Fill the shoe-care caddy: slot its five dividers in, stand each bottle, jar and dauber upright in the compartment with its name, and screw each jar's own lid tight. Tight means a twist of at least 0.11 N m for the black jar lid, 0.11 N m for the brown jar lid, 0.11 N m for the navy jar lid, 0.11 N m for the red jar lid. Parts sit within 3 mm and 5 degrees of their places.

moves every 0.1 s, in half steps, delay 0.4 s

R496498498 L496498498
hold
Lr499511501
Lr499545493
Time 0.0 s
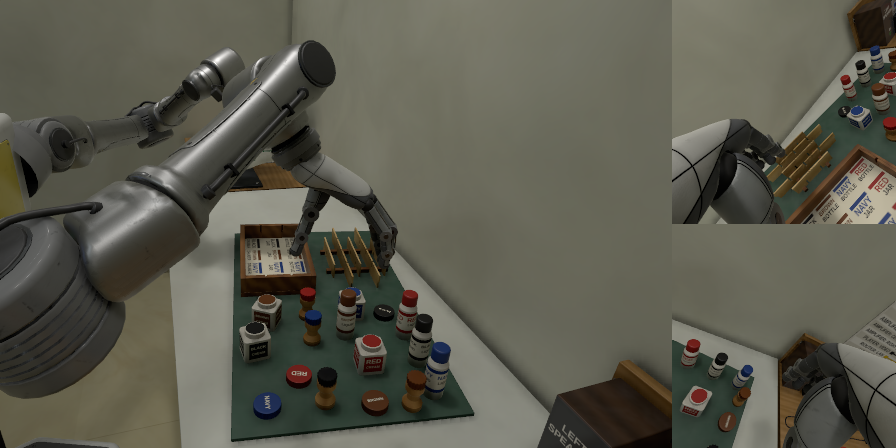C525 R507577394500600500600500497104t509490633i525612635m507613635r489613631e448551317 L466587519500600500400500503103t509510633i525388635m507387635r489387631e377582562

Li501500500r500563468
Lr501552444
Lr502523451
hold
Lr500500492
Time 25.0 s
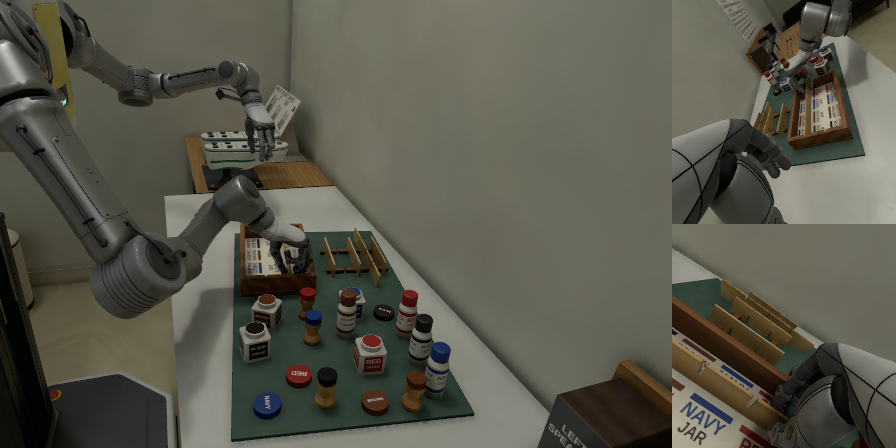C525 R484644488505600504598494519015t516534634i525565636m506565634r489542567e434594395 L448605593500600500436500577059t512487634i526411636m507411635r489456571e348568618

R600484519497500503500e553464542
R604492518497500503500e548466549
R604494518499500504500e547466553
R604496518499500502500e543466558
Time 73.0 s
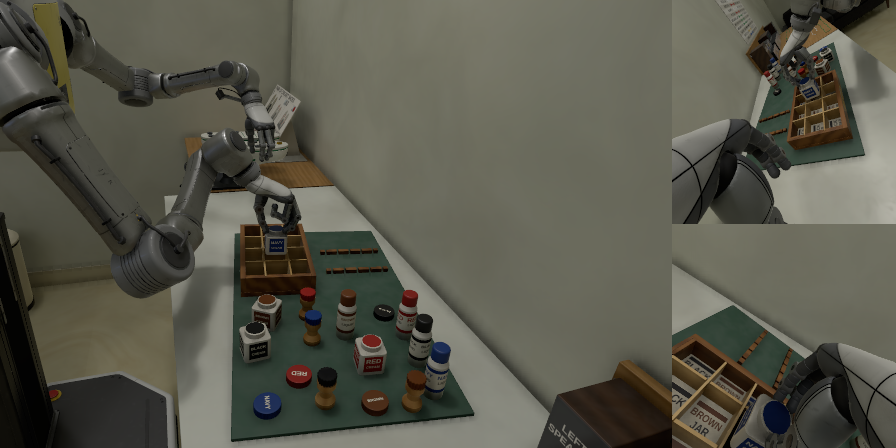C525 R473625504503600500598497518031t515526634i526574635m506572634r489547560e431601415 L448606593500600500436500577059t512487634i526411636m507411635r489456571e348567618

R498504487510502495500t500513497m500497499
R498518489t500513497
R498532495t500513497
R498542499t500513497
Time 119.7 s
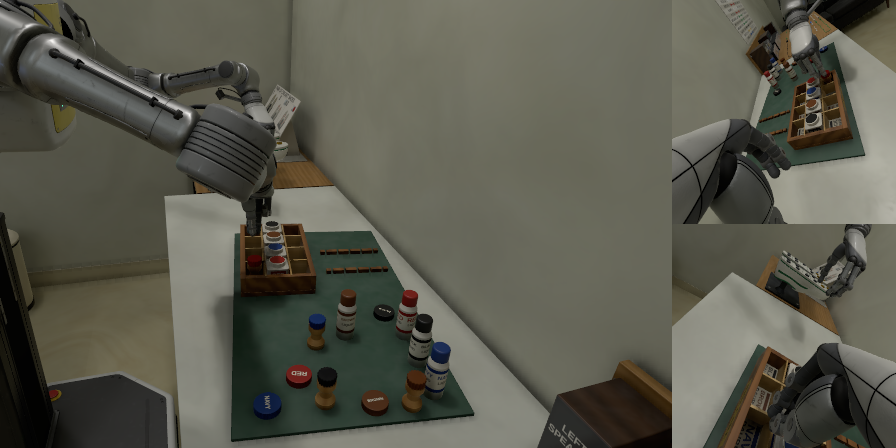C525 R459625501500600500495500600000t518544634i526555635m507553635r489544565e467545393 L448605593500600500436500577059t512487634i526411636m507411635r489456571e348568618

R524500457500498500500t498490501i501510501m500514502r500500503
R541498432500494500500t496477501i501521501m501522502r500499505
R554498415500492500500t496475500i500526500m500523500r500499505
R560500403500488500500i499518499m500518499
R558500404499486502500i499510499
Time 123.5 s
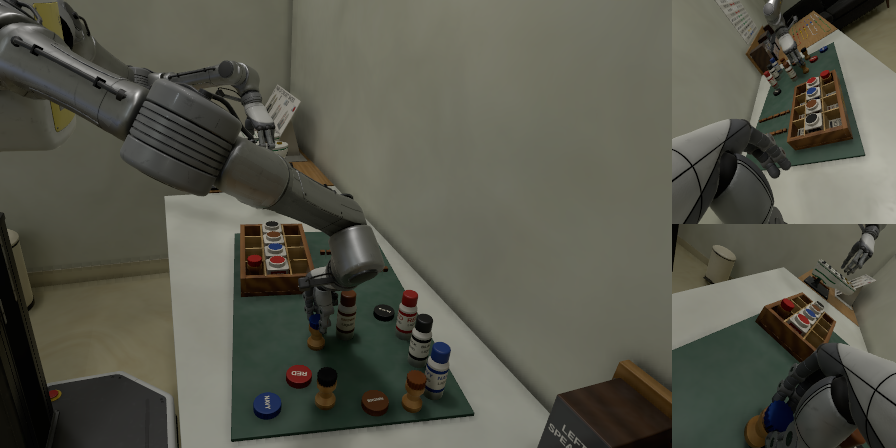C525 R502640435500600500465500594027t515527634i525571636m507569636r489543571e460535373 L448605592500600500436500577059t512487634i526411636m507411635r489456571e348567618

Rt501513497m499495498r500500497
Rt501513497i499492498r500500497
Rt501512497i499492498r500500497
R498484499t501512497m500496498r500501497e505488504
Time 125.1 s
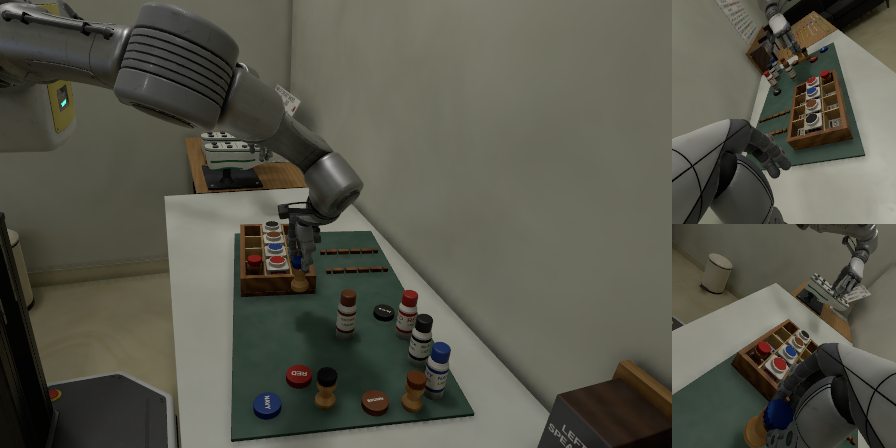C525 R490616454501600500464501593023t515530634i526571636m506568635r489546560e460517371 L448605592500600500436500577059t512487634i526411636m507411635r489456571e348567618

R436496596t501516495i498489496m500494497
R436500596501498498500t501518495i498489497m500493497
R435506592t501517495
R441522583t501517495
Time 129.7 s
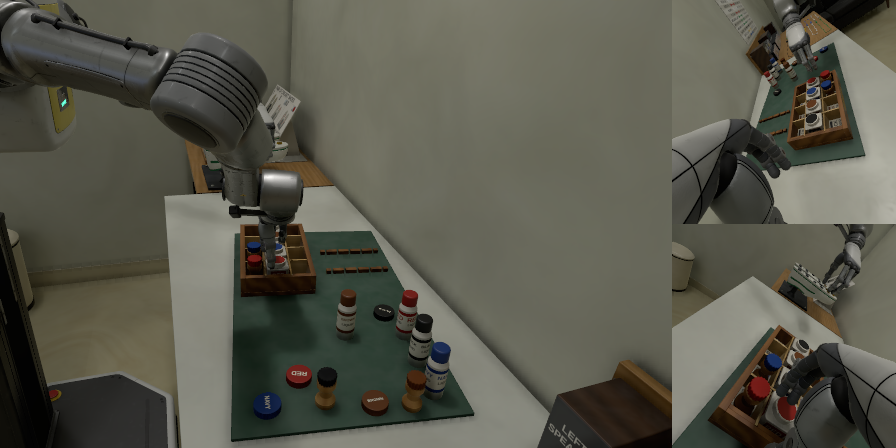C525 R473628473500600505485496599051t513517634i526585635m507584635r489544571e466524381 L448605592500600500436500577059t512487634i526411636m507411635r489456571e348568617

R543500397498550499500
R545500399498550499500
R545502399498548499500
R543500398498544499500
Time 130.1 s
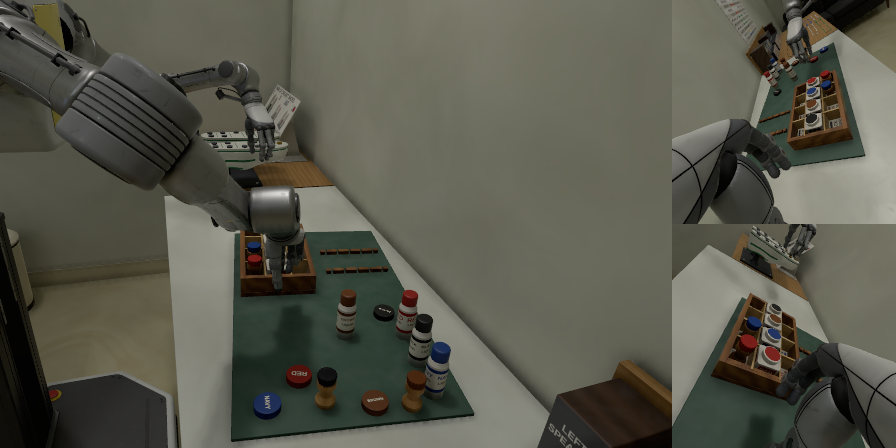C525 R482628452501600503518497598051t513517634i526585635m507584635r489544571e452528361 L448605592500600500436500577059t512487634i526411636m507411635r489456571e348568617

R543500397499540502500
R544500399500534500500
R544502401498530499500
R541506404498524499500
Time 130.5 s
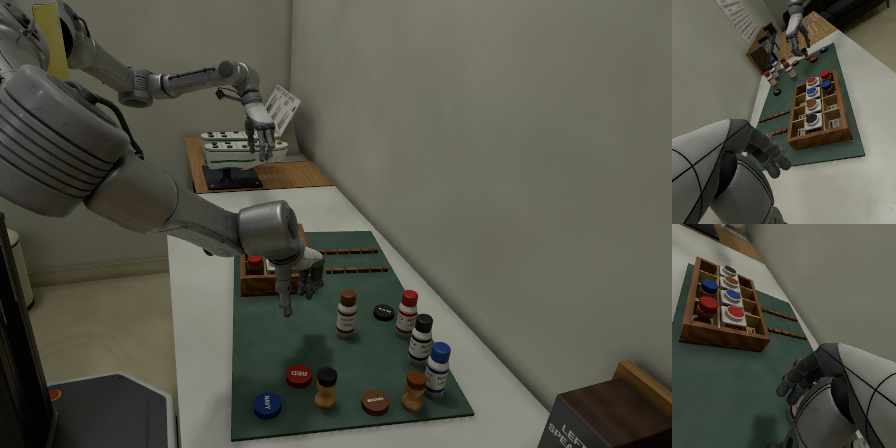C525 R493628428501600501554499584051t513517634i526585635m507584635r489544571e436530346 L448605592500600500436500577059t512487634i526411636m507411635r489456571e348568617

R539510410500520500500
R529518430500514500500
R517522457498508499500
R507518481498504499500
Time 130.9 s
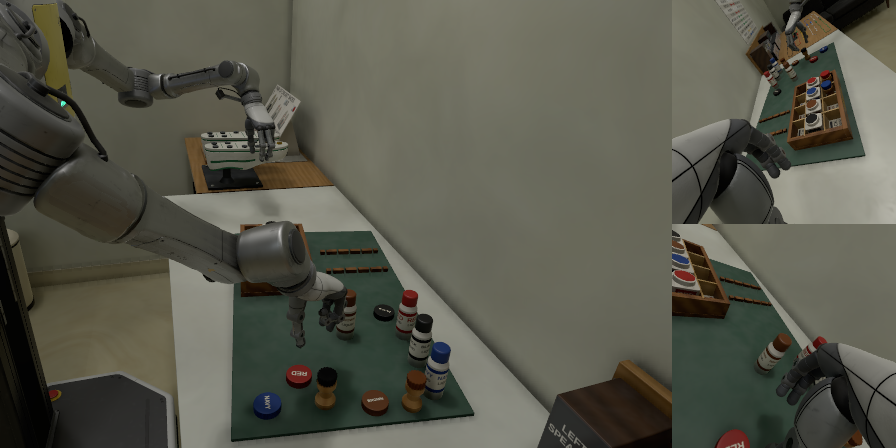C525 R502629407500600500571500570051t513517634i526585635m507584635r489544571e430527342 L448605592500600500436500577059t512487634i526411636m507411635r489456571e348568617

hold
hold
hold
hold
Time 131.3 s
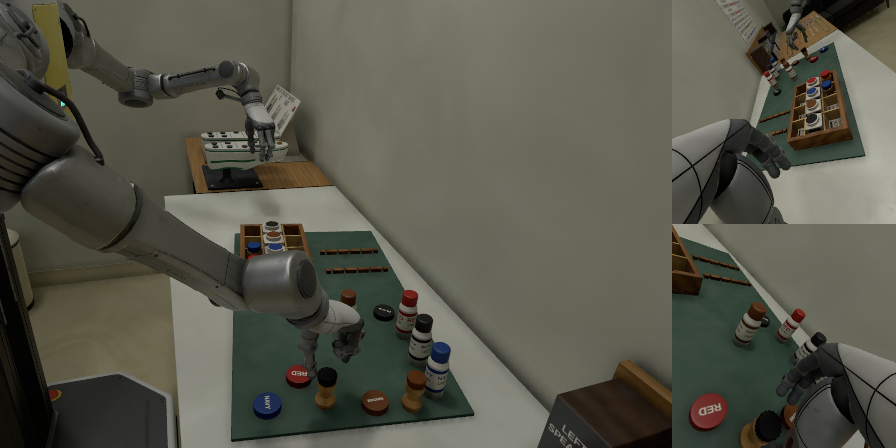C525 R507633397500600500576500565051t513517634i526585635m507584635r489544571e430528342 L448605592500600500436500577059t512487634i526411636m507411635r489456571e348568617

hold
R499498504
R498498506
hold
hold
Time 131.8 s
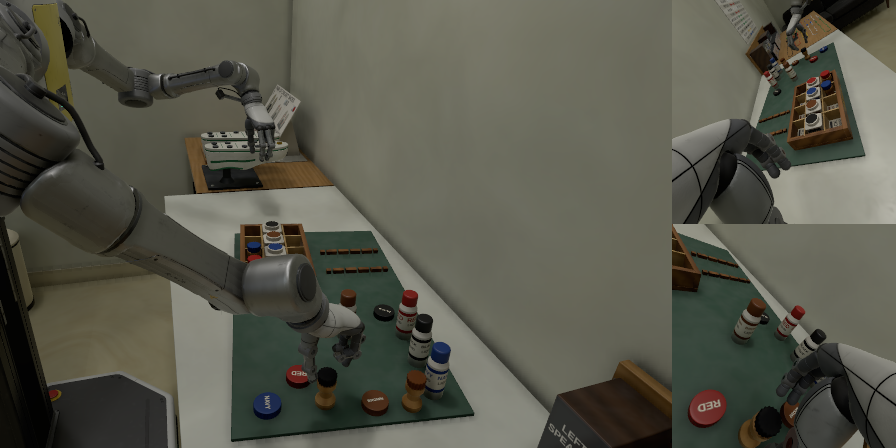C525 R507633397500600500576500565051t513517634i526585635m507584635r489544571e430528342 L448605592500600500436500577059t512487634i526411636m507411635r489456571e348568617

hold
R500504500t501503499i500498500m500498500
R502514501t501505499i500495500m500495500
R502522501t501505500
R498526499i500496500m500495500
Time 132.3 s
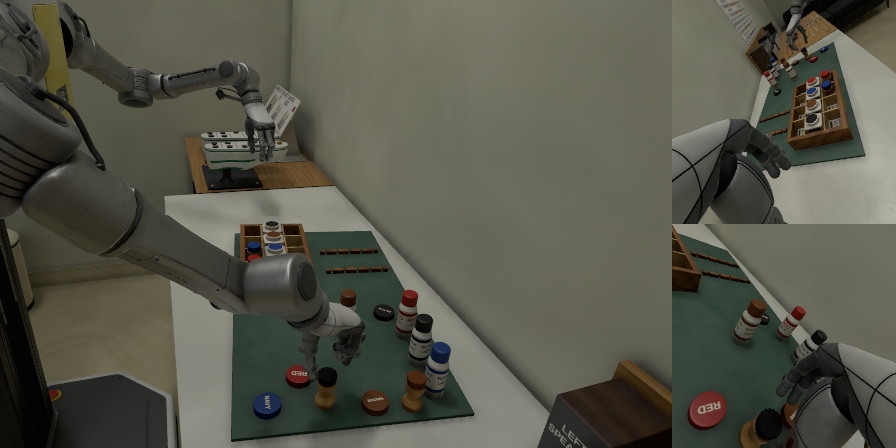C525 R507633397500600500576500565051t513517634i526585635m507584635r489544571e430529342 L448605592500600500436500577059t512487634i526411636m507411635r489456571e348568617

R498522499t500503500i500496500m500495500
R497516501t501504500i500496500m500495500
R498508499i500496500m500495500
R497504501t501503500i500496500m500495500
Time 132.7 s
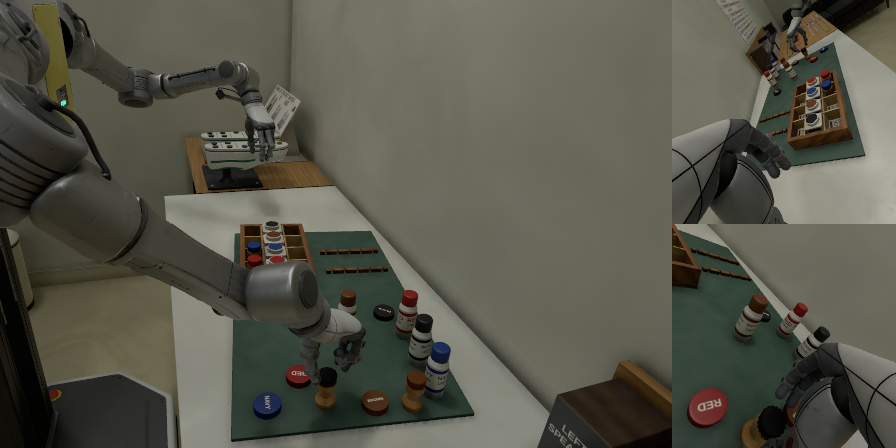C525 R507637397500600500576500565041t514523634i526580635m507579635r489544571e431532343 L448605592500600500436500577059t512487634i526411636m507411635r489456571e348568617

Rt501503500i500496500m500495500
Rt501504500i500496500m500495500
Ri500496500m500495500
Rt500499500i500496500m500498500
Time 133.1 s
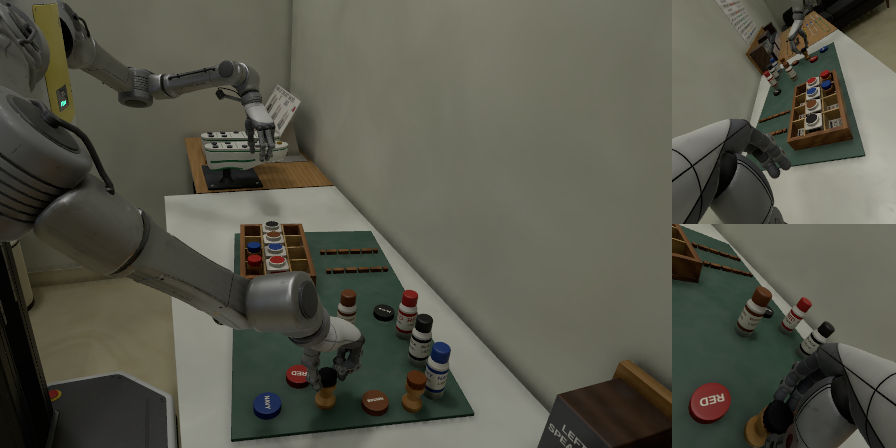C525 R508640397500600500576500565032t515526634i526575635m507573635r489544571e431534343 L448605592500600500436500577059t512487634i526411636m507411635r489456571e348568617

Rt500504499i499500500m500499499
R496496501t501510497i499498499m500497498r500500498
R496482501t501516496i499496498m500495497r500500497
R497462503t501514497i500494499m499494498r500500497
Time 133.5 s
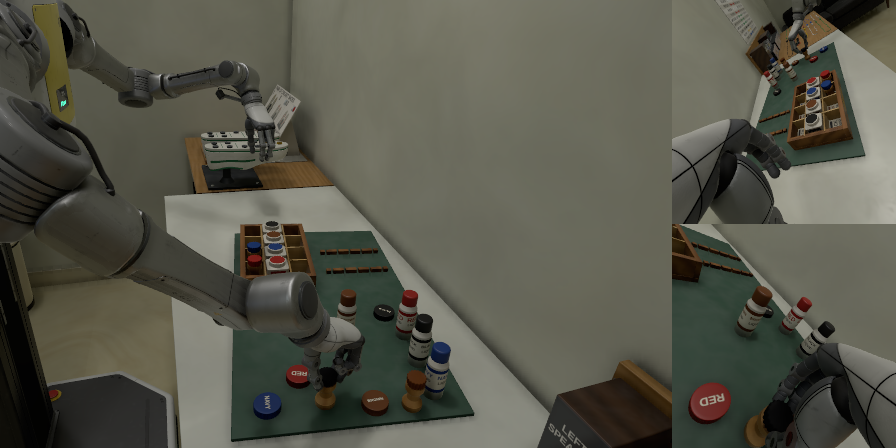C525 R508640397500600500576500565026t515528634i526571635m507568636r489544571e431535343 L448605592500600500436500577059t512487634i526411636m507411635r489456571e348568617

R493438513t501512497m499493497r500500497
R486424527500496500500t500511497i499493498r500500497
R475424553500492500500t500511498r500500497e504450499
R467434575500490500500t500511498m500494498r500500497e506468502
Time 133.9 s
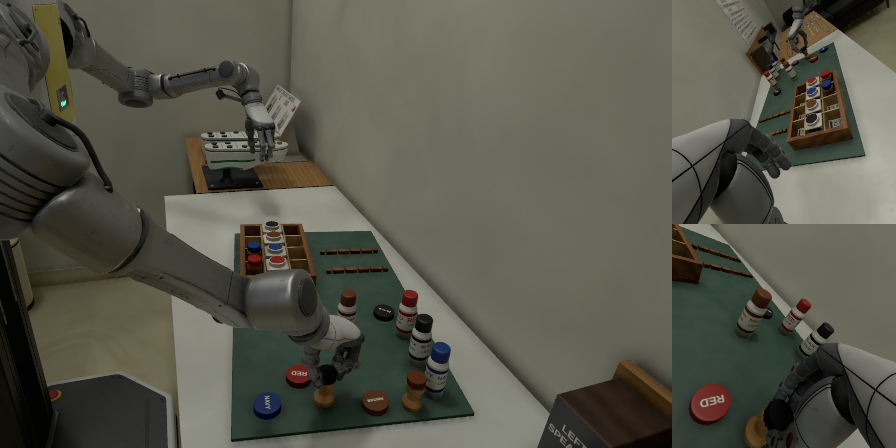C525 R507638397500600500576500565024t515530633i525572635m507569635r489544569e431534343 L448605592500600500436500577059t512487634i526411636m507411635r489456571e348568617

R463448591500490500500t500512497r500501497e509490505
R459462596500488500500t500512497r500501497e517502512
R458470600500484500500t500512497e526510518
R458476600502482501500t500512497r500501498
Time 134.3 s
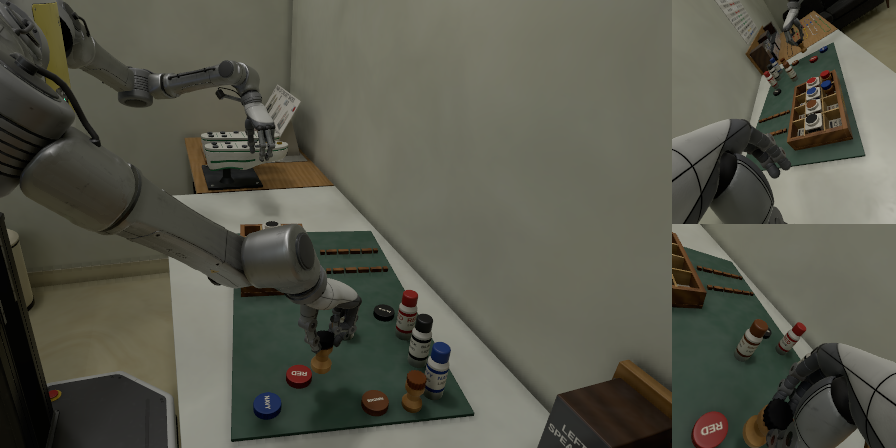C525 R504624405500600500574500568023t515530634i526571635m506568635r489544565e430524342 L448605592500600500436500577059t512487634i526411636m507411635r489456571e348568617

R457486602501480503500t500512497
R459484602500478500500t500512497r500501499
R457492603500476500500t500512497r500501499
R457494603502476501500t500512497
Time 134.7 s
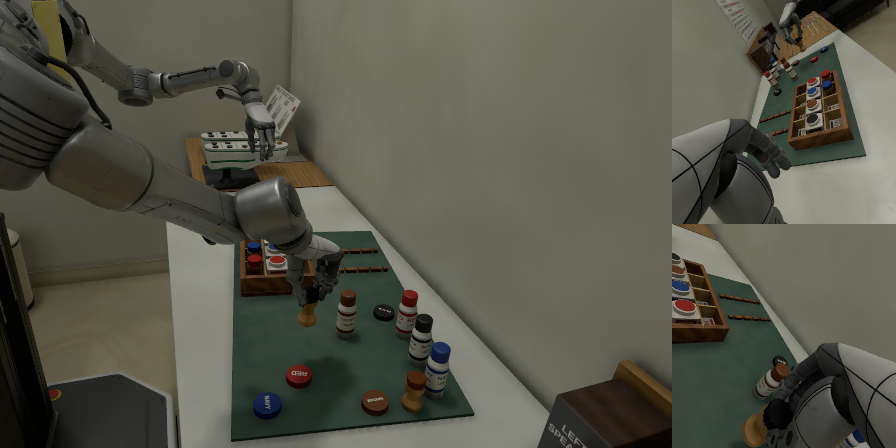C525 R495616427500600500566500575023t515531634i526571635m506567635r489545562e434525344 L448606592500600500436500577059t512487634i526411636m507411635r489456571e348568617

R457496602502474501500t500512497
R457496602500472500500t499512497
R457496602500472500500t499512497
R457498603500472500500t499512497e554526568
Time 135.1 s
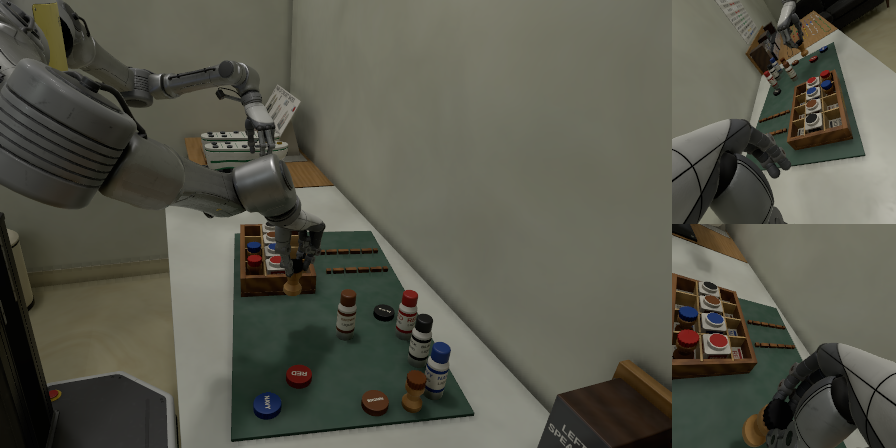C525 R487614449500600500553500585023t515531634i526571635m506567635r489546560e442531351 L448605592500600500436500577059t512487634i526411636m507411635r489456571e348568617

R457498602502472501500t499512497
R457496602502472501500t499512497
R457498602500474500500t499512497
R457498602500476500500t499512497
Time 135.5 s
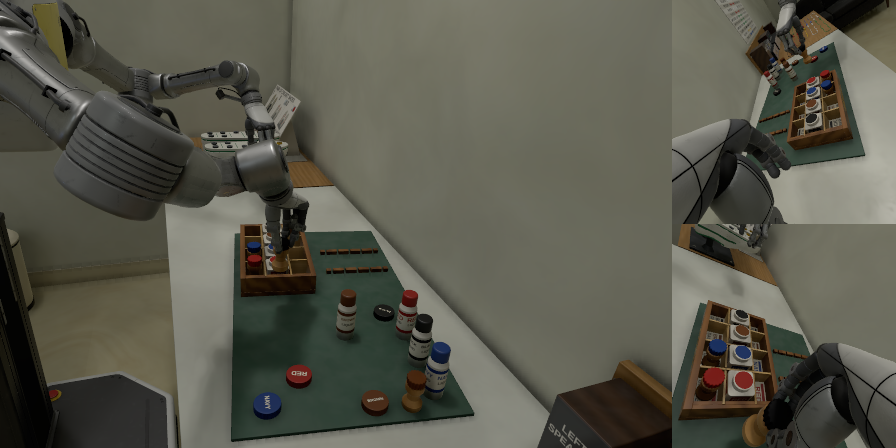C525 R479614470500600500535500594023t515531634i526571635m506567635r489546560e452538364 L448605592500600500436500577059t512487634i526411636m507411635r489456571e348568617

R457498602500478500500t499512497
R458496600503480499500t499512497
R458498600503484499500t499512497e530518600
R457500602502486501500t499512497e525516602
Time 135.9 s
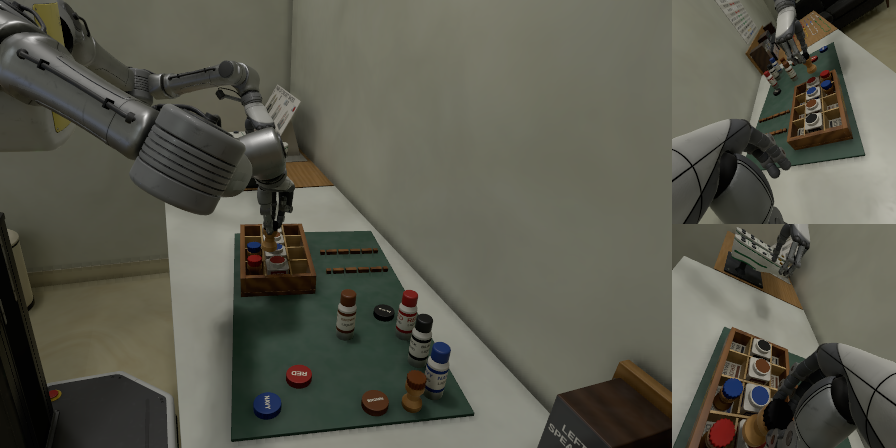C525 R470614492500600499516501599023t515531634i526571635m506567635r489546560e462543381 L448605592500600500436500577059t512487634i526411636m507411635r489456571e348568617

R458504600500486500500t499512497
R459510598500488500500t498512497
R462526588503490499500t498512497
R467538573503492499500t498512497
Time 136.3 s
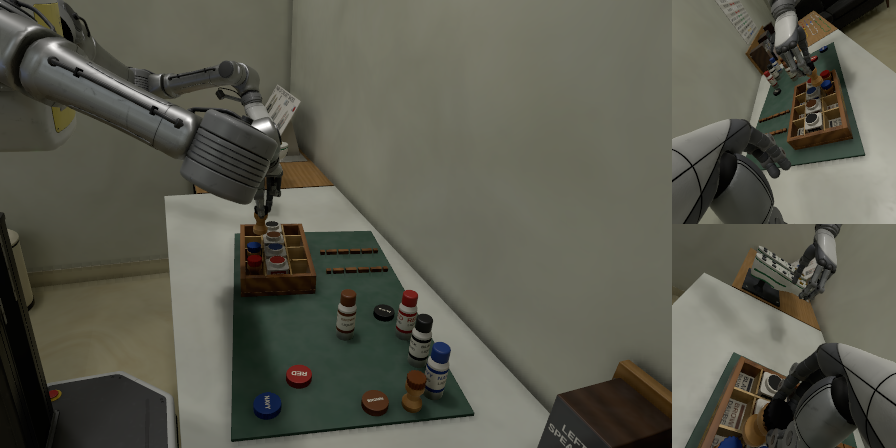C525 R462614513500600500504500600023t515531634i526571635m506567635r489546560e469547401 L448605593500600500436500577059t512487634i526411636m507411635r489456571e348568617

R478544543t498512497
R492538516t498512497
R498524499t498512497
R499508496t498512497
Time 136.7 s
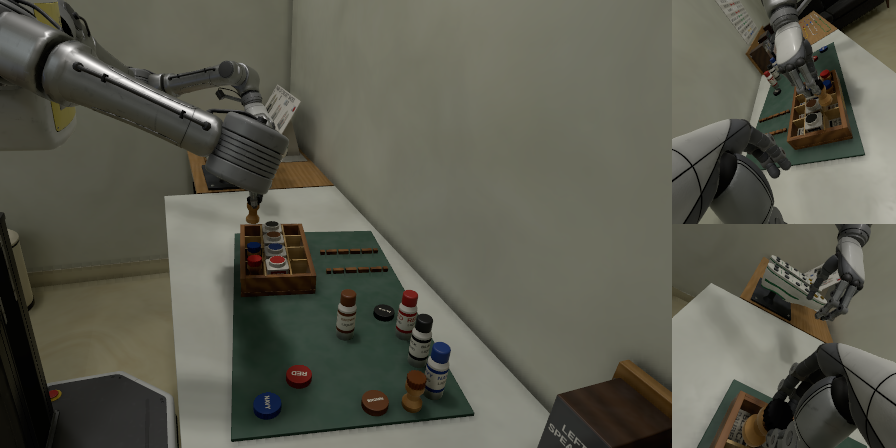C525 R454620532500600499496501600023t515531634i526571635m506567635r489546560e469554421 L448606593500600500436500577059t512487634i526411636m507411635r489456571e348568617

Rt498512497
Rt498512497
Rt498512496
Rt498512496
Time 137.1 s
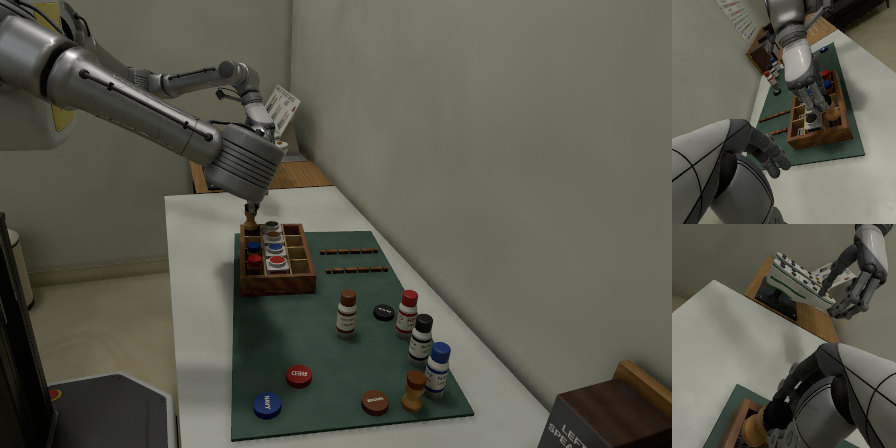C525 R453625534500600500495500600023t515531634i526571635m506567635r489546560e467558423 L448605593500600500436500577059t512487634i526411636m507411635r489456571e348568617

R500498494t497511497
R501498492t497511497
Rt497511497
Rt497512497m501495498
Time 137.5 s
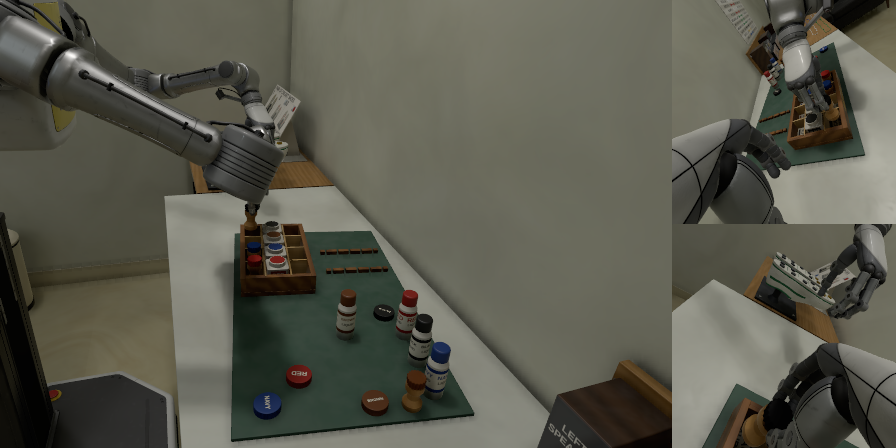C525 R453625534500600500495500600023t515531633i526571635m506567635r489546560e467558423 L448606593500600500436500577059t512487634i526411636m507411635r489456571e348568617

Rt497512497
Rt497512497
R499500497503500499500t497512497
R499504496506500494500t497512497
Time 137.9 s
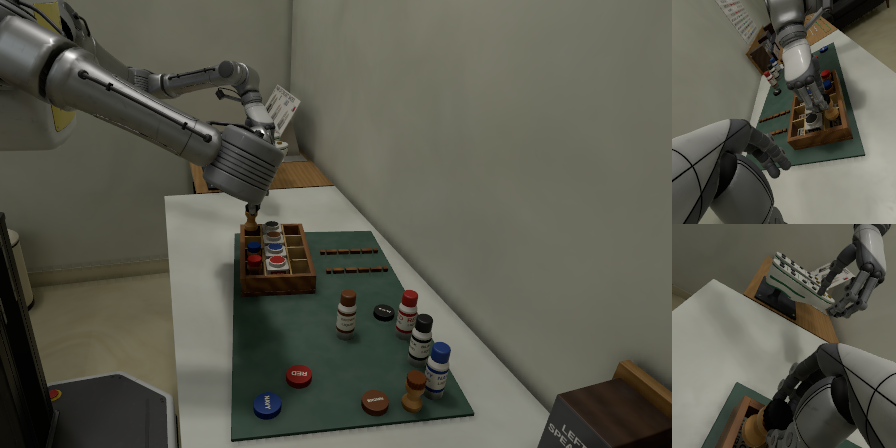C525 R454625534500600500496500600023t515530634i526571635m506567635r489546560e467558422 L448605593500600500436500577059t512487634i526411636m507411635r489456571e348568617

R501512496509500493500t497512497
R499526496t497512497
R499538497t497512497
R499544497t497512497
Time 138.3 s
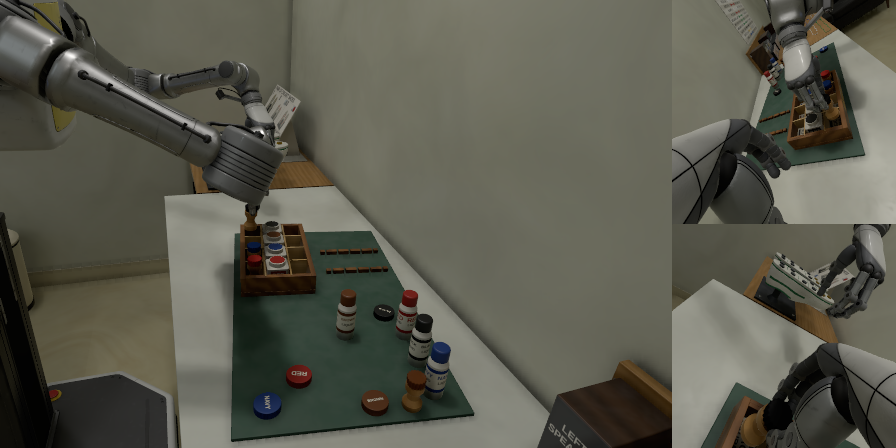C525 R454626534502600502495498600023t515530634i526571635m507567635r489546560e466560421 L448606593500600500436500577059t512487634i526411636m507411635r489456571e348568617

R499542497t497512497
R499532497501500498500t497512497
R499520497t497512497
Rt497512497
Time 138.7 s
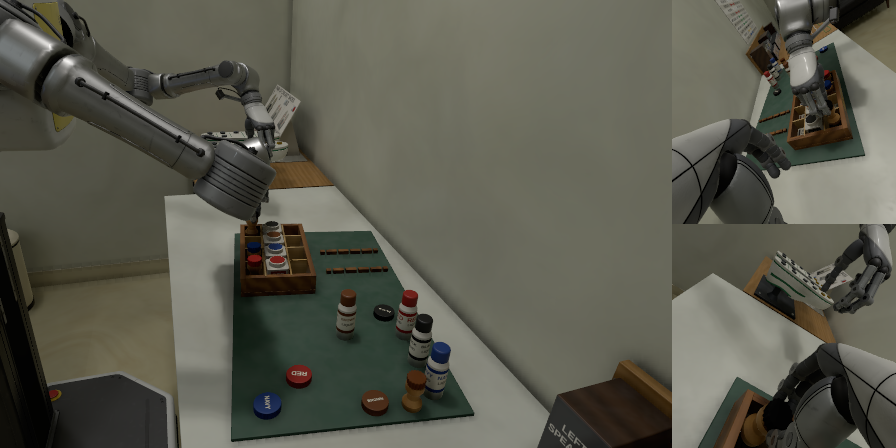C525 R454633534504600504495496600023t515530634i526571635m507567635r489546560e463565421 L448606593500600500436500577059t512487634i526411636m507411635r489456571e348568617

Rt497511497
Rt497512497
Rt497512497
Rt498507498i499496499m500497499
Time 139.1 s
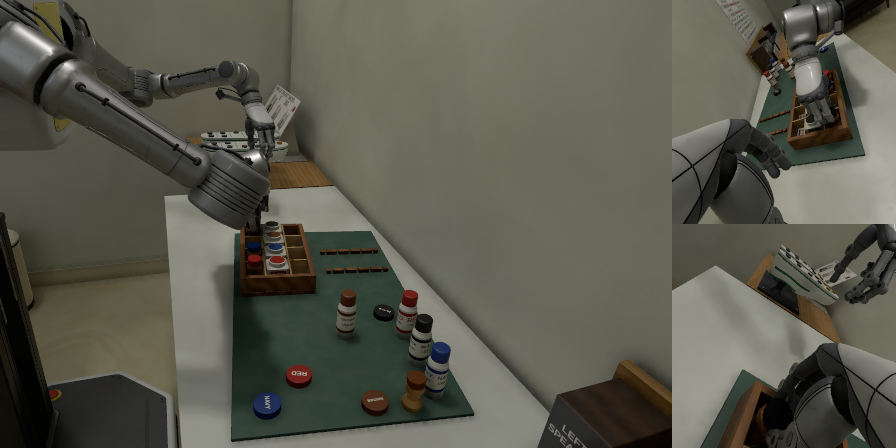C525 R454638534504600505495496600023t515530634i526571635m507567635r489546560e462568421 L448605593500600500436500577059t512487634i526411636m507411635r489456571e348568617

R499504497t500501500i500499500m500499500
Rt500499500i500501500m500501500
hold
Rt500499500i500501500m500502500
Ri500501500m500502500
Rt499497500i500504500m500505500
R499496497t499492500i500509500m500512500r500498504
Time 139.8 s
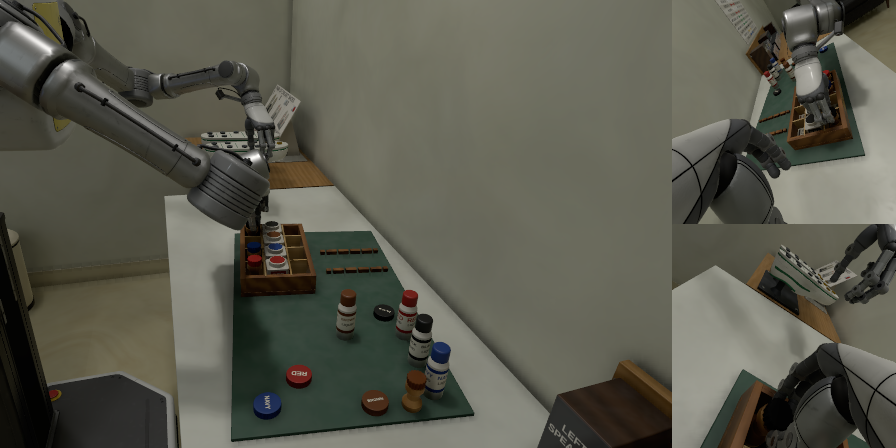C525 R454638534504600505495496600025t515529634i526572635m507568635r489546560e462569421 L448605593500600500436500577059t512487634i526411636m507411635r489456571e348568617

R499486497t498488500i500512500m500514500r500499506
R499468497t499492500i500507500r500499506
R504450489500502500500t499497500i500502500r500499506e522464493
R518434468500508500500r500499505
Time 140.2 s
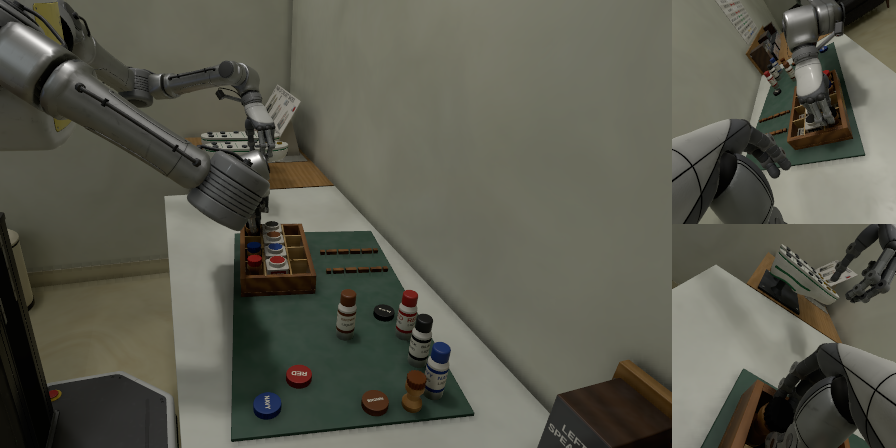C525 R454638534504600505495496600032t515526634i526576635m507572635r489546560e462569421 L448606593500600500436500577059t512487634i526411636m507411635r489456571e348568617

R534432446500514500500
R548448424499518502500r500500502
R555466411499522502500
R561480405499528502500
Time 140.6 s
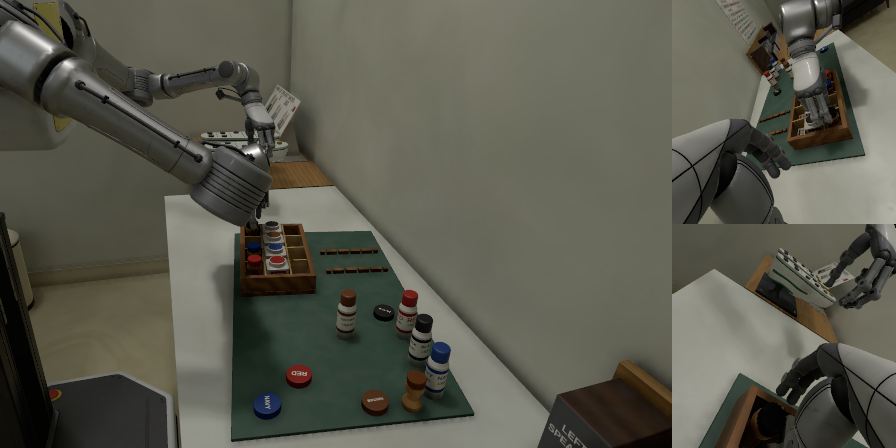C525 R455633533504600505496496600051t513517634i526585635m507584635r489544567e463565420 L448606593500600500436500577059t512487634i526411636m507411635r489456571e348568617

R561488405499532502500
R561494405497534501500
R561496405498538499500e476490425
R561500405500544500500
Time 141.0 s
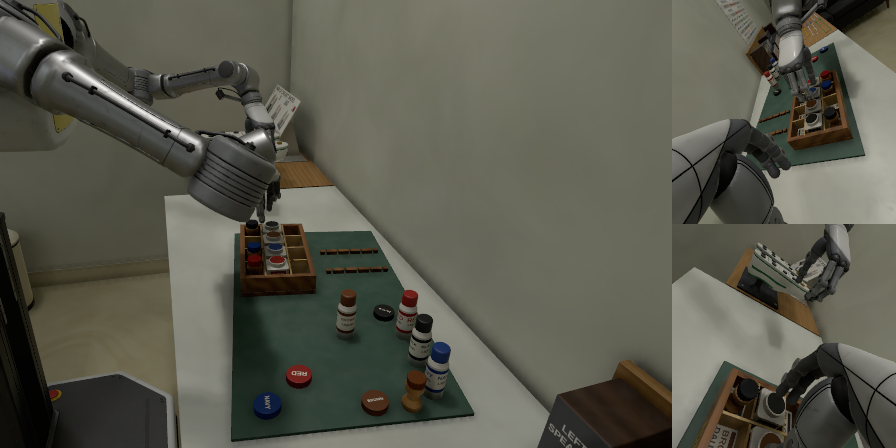C525 R465621517505600504511495599051t513517634i526584635m507584635r489544571e465557400 L448605592500600500436500577059t512487634i526411636m507411635r489456571e348568617

R561500405499548502500
R561500405499552502500
R563498406498554499500
R563500408498558499500
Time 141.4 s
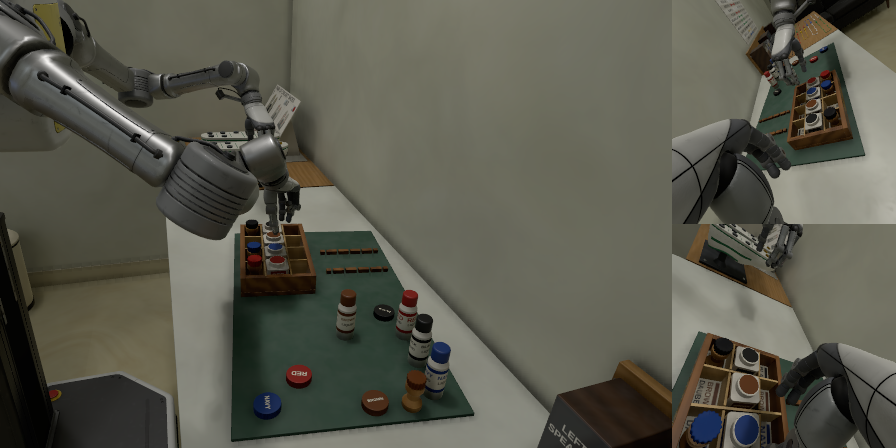C525 R479620498505600502536496593051t513517634i526584635m507584635r489544571e459556384 L448605593500600500436500577059t512487634i526411636m507411635r489456571e348568617

R563500406499560502500e474502465
R561500405499562502500e480500474
R561500407498562499500e482502479
R561500407498562499500e486504485
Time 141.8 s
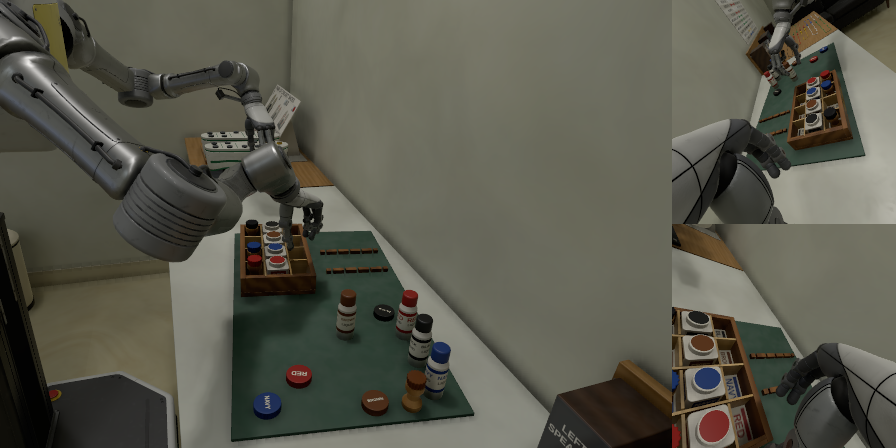C525 R492620478504600501568497573051t513517634i526584635m507584635r489544571e451557372 L448605592500600500436500577059t512487634i526411636m507411635r489456571e348568617

R563498408500560500500e490502488
R563500406499558502500e493500491
R563500406500554500500e496498494
R561500405500550500500e499496497
